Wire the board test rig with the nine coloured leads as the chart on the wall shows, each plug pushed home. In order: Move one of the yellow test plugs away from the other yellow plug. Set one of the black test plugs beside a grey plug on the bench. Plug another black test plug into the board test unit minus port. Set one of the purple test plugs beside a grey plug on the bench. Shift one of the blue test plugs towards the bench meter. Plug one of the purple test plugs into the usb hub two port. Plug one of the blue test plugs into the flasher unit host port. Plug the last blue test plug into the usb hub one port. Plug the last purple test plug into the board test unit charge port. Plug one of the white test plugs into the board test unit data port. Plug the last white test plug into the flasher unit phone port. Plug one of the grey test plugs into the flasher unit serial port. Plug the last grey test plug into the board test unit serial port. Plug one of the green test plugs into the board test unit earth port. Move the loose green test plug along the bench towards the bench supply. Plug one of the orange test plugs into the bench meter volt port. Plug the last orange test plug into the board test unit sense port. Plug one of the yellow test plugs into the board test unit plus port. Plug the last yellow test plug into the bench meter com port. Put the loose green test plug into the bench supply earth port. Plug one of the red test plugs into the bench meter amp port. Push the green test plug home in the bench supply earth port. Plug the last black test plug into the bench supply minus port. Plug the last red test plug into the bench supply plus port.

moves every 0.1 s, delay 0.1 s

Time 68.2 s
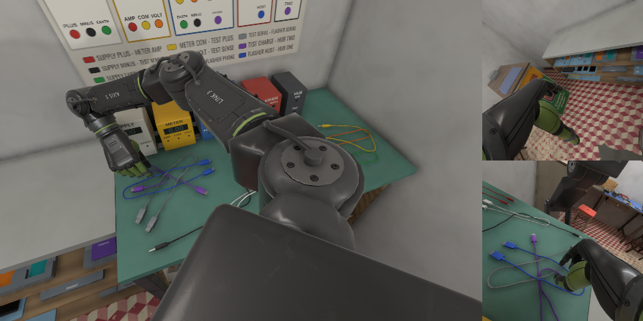C550 R436626350526596513543501410010t515529625i515565626m506543572r490541561l478539556e476558350 L398579185500600500592500461096t515512623i521394624m504394625r487393622l472396602e448553107 E433550

R553494529500503499500m500500502r500500502
R551495528500503499500r500500502l500500502
R544502524500503499500r500500502
R534511518500502499500r500500502
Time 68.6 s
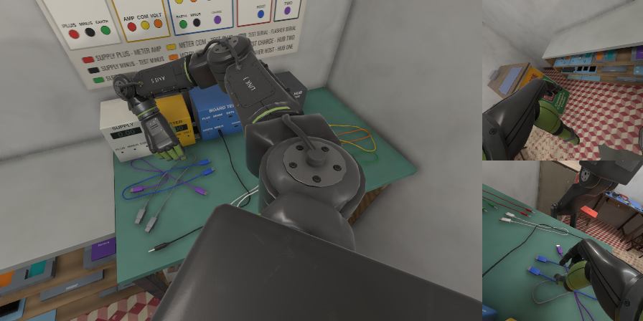C550 R458625363528595512539500408010t515529625i515565626m506543574r490541564l479539559e497555359 L397579185500600500592500461096t515512623i521394624m504394625r487393622l472396602e447553107 E433550

R519515511500501499500
R506513504r500499501
R501508499
Rr500499501
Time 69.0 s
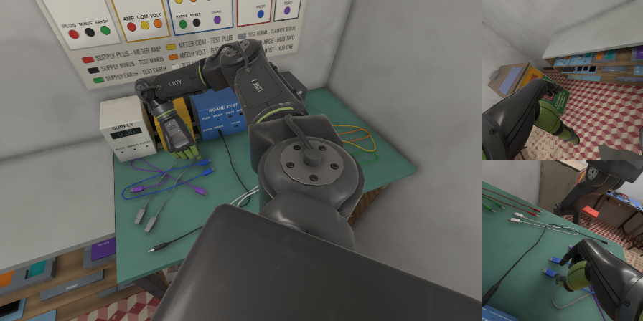C550 R465631367529595511537500407010t515529625i515565626m506543574r490541565l478539559e503557360 L397579185500600500592500461096t515512623i521394624m504394625r487393622l472396602e447553107 E433550

hold
hold
hold
hold
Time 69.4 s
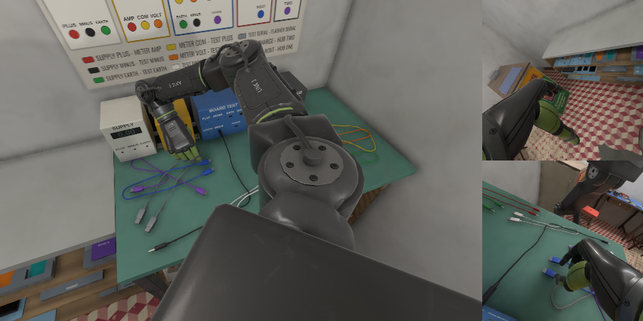C550 R465631367529595511537500407010t515529625i515565626m506543574r490540566l478539559e503558360 L397579185500600500592500461096t515512623i521394624m504394625r487393622l472396602e447553107 E433550

hold
R499499499
hold
hold
hold
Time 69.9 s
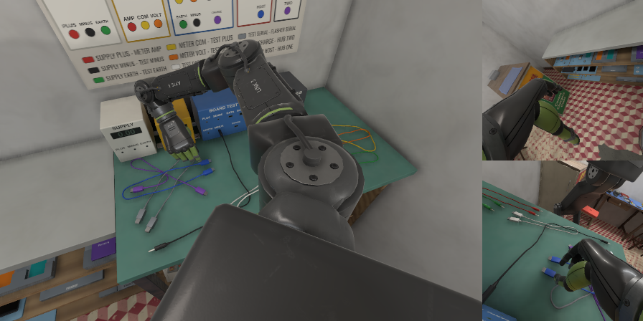C550 R465631367529595511537500407010t515529625i515565626m506543574r490540566l478539559e503558360 L397579185500600500592500461096t515512623i521394624m504394625r487393622l472396602e447553107 E433550

R505506501500501500500
R508514503500502500500
R509517503500502500500
R507516502
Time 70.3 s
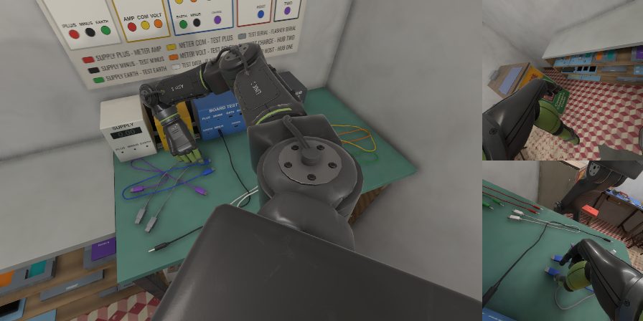C550 R467635368529595511536500407010t515529625i515565626m506543574r490540566l478539559e503559360 L397579185500600500592500461096t515512623i521394624m504394625r487393622l472396602e447553107 E433550

R505512501
R503509500
R501506500501501500500
R501505500
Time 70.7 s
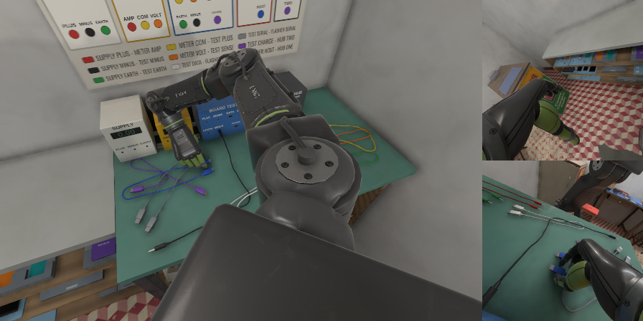C550 R468641368529595511535500406010t516529624i515565626m506543574r490540566l478539559e503562360 L397579185500600500592500461096t515512623i521394624m504394625r487393622l472396602e447553107 E433550

hold
R502505500i499500499
Rt499500500
hold
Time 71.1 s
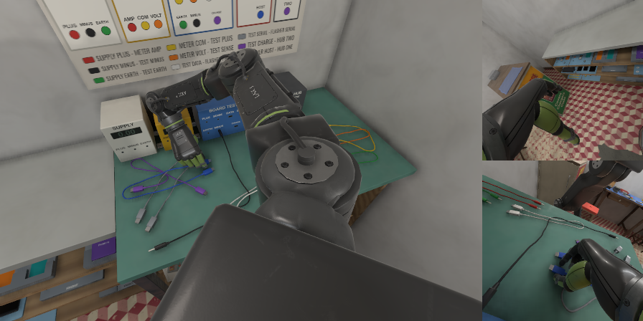C550 R468641368529595511535501406010t516529624i515564625m506543574r490540566l478539559e502562360 L397579185500600500592500461096t515512623i521394624m504394625r487393622l472396602e447553108 E433550

Rt498505500i500497500
R503505500499500500500
hold
Rt498506499i500496500
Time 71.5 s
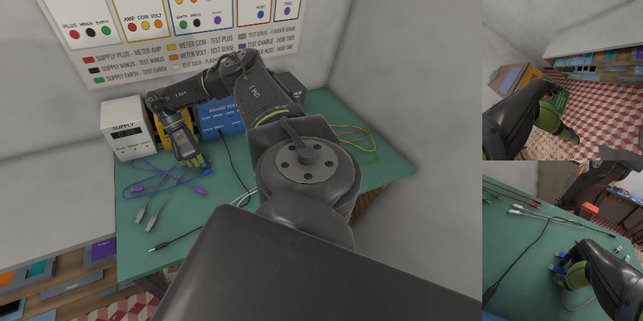C550 R468641369528595511534501406008t517530625i515562625m506543574r490540566l478539559e503562360 L397579185500600500592500461096t515512623i521394624m504394625r487393622l472396602e447553108 E433550

R503505500t498506499i500496500
Rt498506499
Ri500495500
Rt498507500i500499500
Rt499506499i501496499
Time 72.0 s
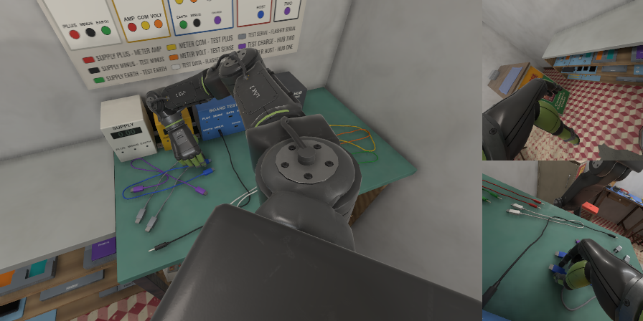C550 R468641369528595511534501406006t517531625i516560626m506543574r490540566l478539559e503562360 L397579185500600500592500461096t515512623i521394624m504394625r487393622l472396602e447553108 E433550

Rt499510497i501493497m500500498r500500498l500500498
Rt499514495i502488496m500500497r500500497l501500497
Rm500500497
Rm500500497r500500497l501501497
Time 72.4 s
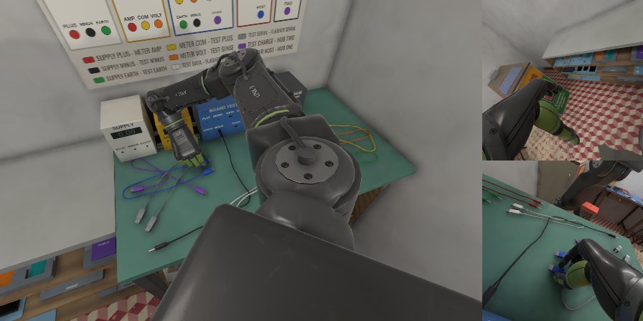C550 R468641369528595511534501406004t517532625i516558625m506543573r490540564l479539558e503562360 L397579185500600500592500461096t515512623i521394624m504394625r487393622l472396602e447553108 E433550

R503501499t499514496m500500497r500500497
R503496499m500500497l500500498
R503484499m500500497r500500497l500500498
R502473499t501511497i502491497m500500497l500500498
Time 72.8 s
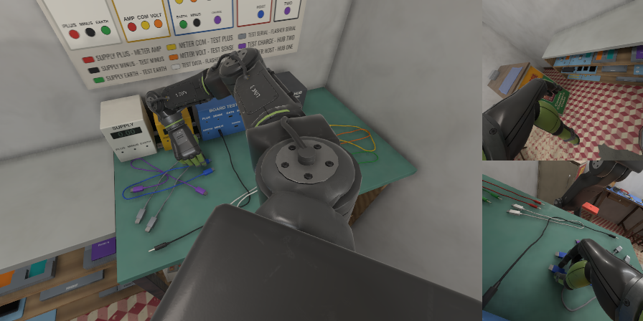C550 R469640368529595511535500406003t516533625i516558625m506544569r491540561l479540555e503561360 L397579185500600500592500461096t515512623i521394624m504394625r487393622l472396602e447553107 E433550

R501474499t501508498i501494498m500500497r500501497l500501498
R500481499t501506498i500495498r499501499e502489501
R500489500m500501499r499502500l500501500e501494500
Rl500500501e499498500
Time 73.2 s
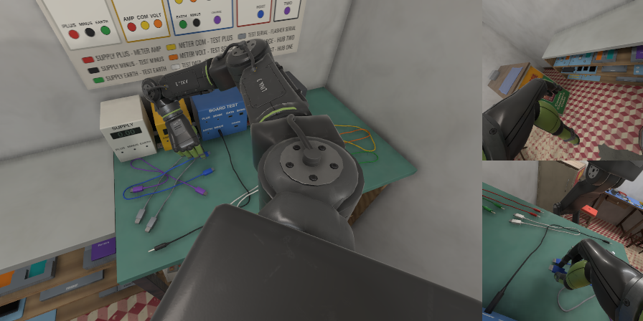C550 R469630368529595511535500406003t516533625i516559626m506544566r490541558l479541553e506557361 L397578185500600500592500461096t515512623i521394624m504394625r487393622l472396602e447553107 E433550

Rm500500501
hold
hold
hold
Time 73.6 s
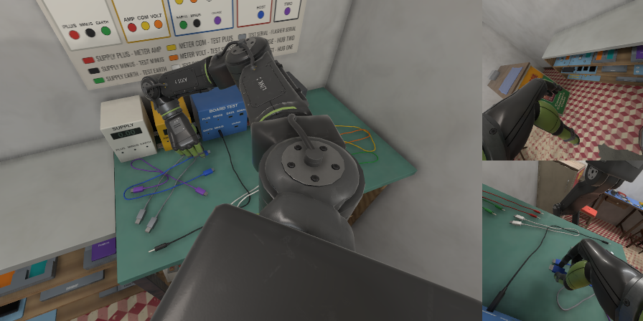C550 R469630368529595511535500406004t516533624i516559625m507544566r490542559l478541553e506556361 L397579185500600500592500461096t515512623i521394624m504394625r487393622l472396602e447553107 E433550

R501500500500495500500
R501502501500490500500
R500503502500487500500
R500503503500484500500
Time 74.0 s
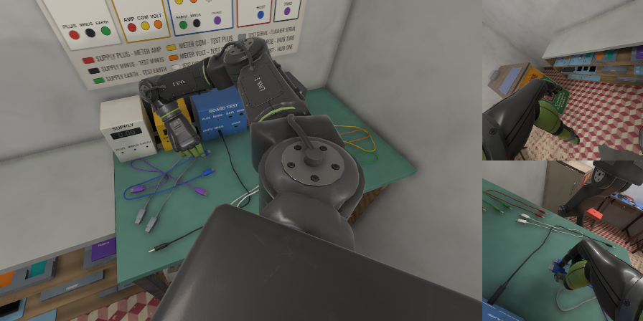C550 R469631369528595513544500410004t516533624i516559625m507544566r490542559l478541553e505557361 L397579185500600500592500461096t515512623i521394624m504394625r487393622l472396602e447553107 E433550

R501503504500482500500
R501503504500482500500t502506499r500500501
R501503503501483500500
R500504503501482500500
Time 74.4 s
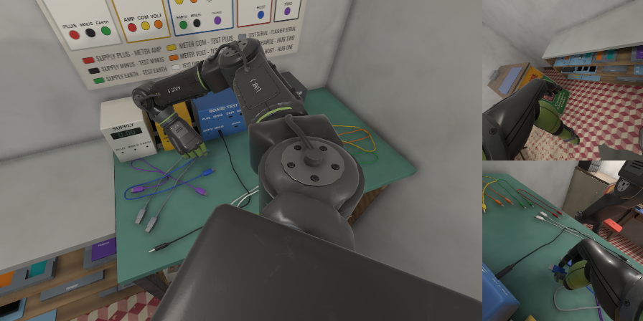C550 R468633371523595520566500425004t516533625i516559625m507544566r490542559l478541553e503557360 L397579185500600500592500461096t515512623i521394624m504394625r487393622l472396602e447553107 E433550

R500504504500482500500
R501503504500483500500
R501503504500483500500
R501504504500483500500
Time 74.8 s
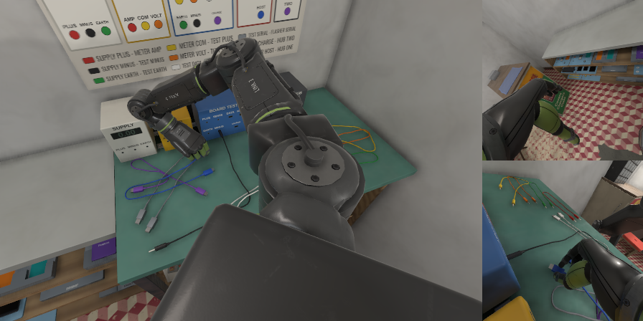C550 R468635373517595526584500445004t517533625i516559625m507544566r490542560l478541554e502557360 L397579185500600500592500461096t515512623i521394624m504394625r487393622l472396602e447553107 E433550

R501504504500482500500
R501504503500483500500
R501508503500487500500
R501512502500492500500
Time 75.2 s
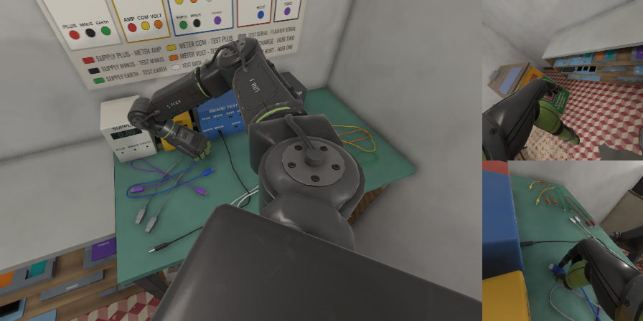C550 R468637375510595529595500469004t517533625i516559625m507544566r490542560l478541554e502557360 L397579185500600500592500461096t515512623i521394624m504394625r487393622l472396602e447553107 E433550

R501510500500496500500
R501505500
hold
Rt500507498
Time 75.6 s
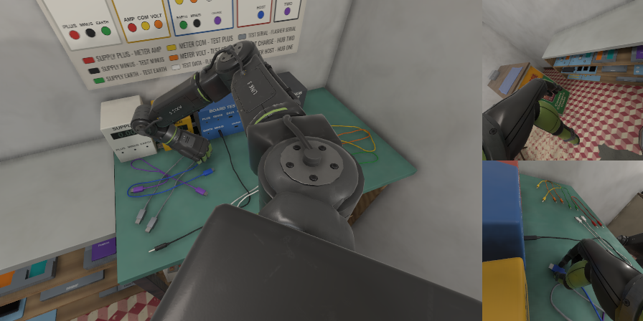C550 R468641376508595530597499474004t517533625i516559625m507544566r490542560l478541554e501558360 L397579185500600500592500461096t515512623i521394624m504394625r487393622l472396602e447553107 E433550

Rt499508498i501493498r500500499
Rt499507498i501494498
Rt500506499i501495499
Rt500502500i500498500
Rt500499500i500501500r500500501
Rt500496500i499503500
Rt500494500i500505500
Rt499482499i500518499m500500502r500500502l500499502
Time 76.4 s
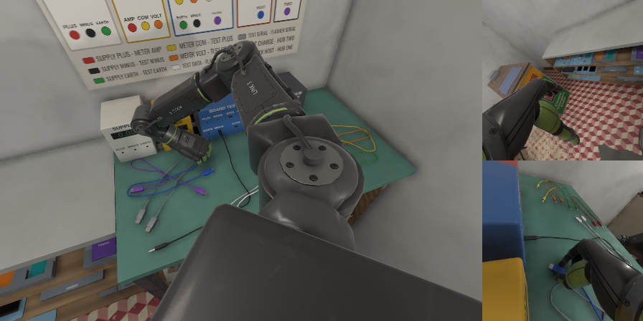C550 R468641376508595530597500474005t518532625i516561626m507544566r490542560l478541554e501558360 L397579185500600500592500461096t515512623i521394624m504394625r487393622l472396602e447553107 E433550

Rt498468498i500533498r500498503l501498503
Rt497462497i500538497m500500502r500498504l501498503
Rt497468496i500519499m500500506l501499503
Ri500502500r500500502
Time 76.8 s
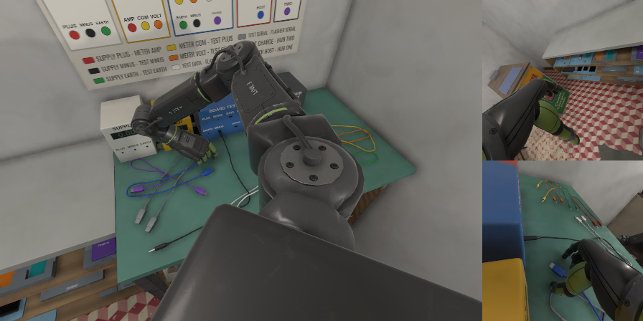C550 R468641376508595530597500474048t517504624i515591624m506544568r490540563l479539556e501558360 L397579185500600500592500461096t515512623i521394624m504394625r487393622l472396602e447553107 E433550

Rt500504501i500493502r500500502
R501494499t500512503l500500501
R501489499t500513503
R501488500l500501501
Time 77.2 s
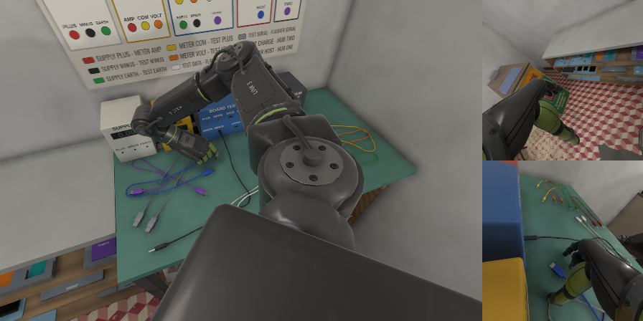C550 R468640375508595530597499474059t515495623i515593625m506544574r490540565l479538558e502558360 L397579185500600500592500461096t515512623i521394624m504394625r487393622l472396602e447553107 E433550

R501489500
R501493499
hold
hold
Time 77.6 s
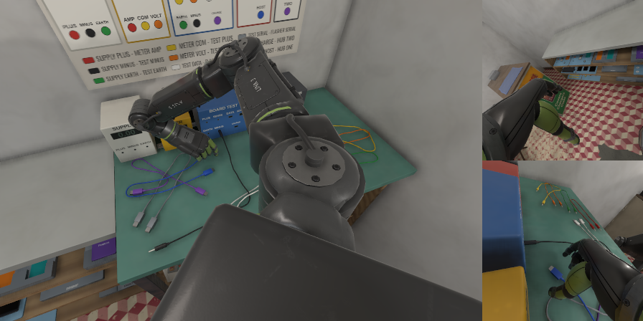C550 R468636375508595530597500474051t515502624i515592626m506544574r490540566l479539559e503556361 L397579185500600500592500461096t515512623i521394624m504394625r487393622l472396602e447553107 E433550

R500499500
hold
hold
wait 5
R501491499
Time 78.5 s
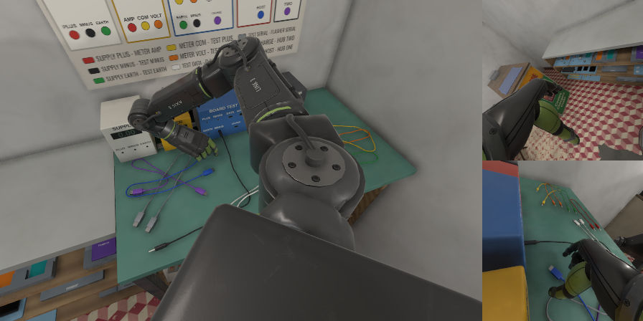C550 R468636376509595530597500474051t515502624i515592626m506544574r490540566l479539559e503556360 L397579185500600500592500461096t515512623i521394624m504394625r487393622l472396602e447553107 E433550

R501483499500501501500e505489502
R500479495501507504500e508488501
R500479491501514506500
R499484488501519509500
